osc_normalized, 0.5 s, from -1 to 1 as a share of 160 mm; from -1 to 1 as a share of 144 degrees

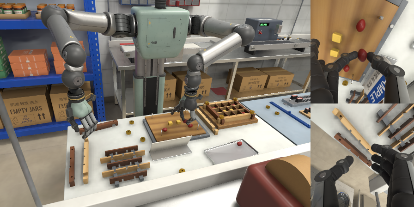R 519 -476 173, 0 0 -100, 64 76 0, 36, tips 0 -27 145, 23 26 147, 0 26 147, -23 26 147. L 453 31 94, -3 -1 -100, 96 28 -4, 16, tips 0 18 145, 23 -87 141, 0 -16 147, -23 -87 141. Base. Camera 1255 -424 713, -82 29 -50, 31 95 4

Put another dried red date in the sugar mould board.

[0.000, 0.000, 0.000, 0.000, 0.000, 0.000, 0.44, 0.000, 0.000, 0.000, 0.000, 0.000, 0.000, 0.000, 0.000, 0.000, 0.000, 0.000, 0.000, -0.524, -0.455, -0.020, 0.000, -0.001, -0.098, 0.99, 0.000, 0.000, 0.000, 0.000, 0.000, 0.000, 0.000, 0.000, 0.000, 0.000, 0.000, 0.000, 0.000, 0.000, 0.000]
